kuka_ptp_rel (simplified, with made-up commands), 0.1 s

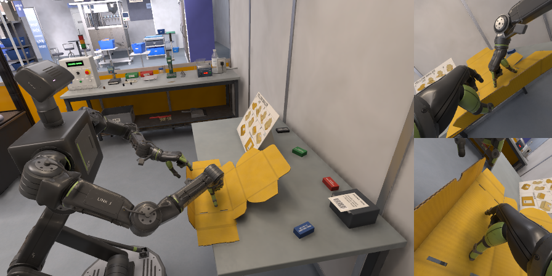R joints 57 17 -57 62 79 -66 -56, 565 -33 792, 9 -1 -100, 8 100 -1, 73, tips 15 -13 122, 15 106 123, 6 43 74, -10 40 66, -22 39 59. L joints 33 47 -66 130 -12 -56 74, 448 72 873, 49 -27 -83, -80 23 -55, 40, tips 15 -9 125, 15 -85 125, 6 -43 74, -10 -40 66, -22 -39 60. Torso joints 387. Base. Camera 440 -845 1530, 12 87 -47, 98 -18 -8

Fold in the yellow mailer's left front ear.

R: GRIP(69.6)
R: SET_thumb({thumb_x -0.5, thumb_y -2.6, thumb_z -0.7})
L: PTP_REL {A1 1.99, A2 2.80, A3 0.32, A4 0.21, A5 7.36, A6 2.17, A7 -0.78}
L: GRIP(39.9)
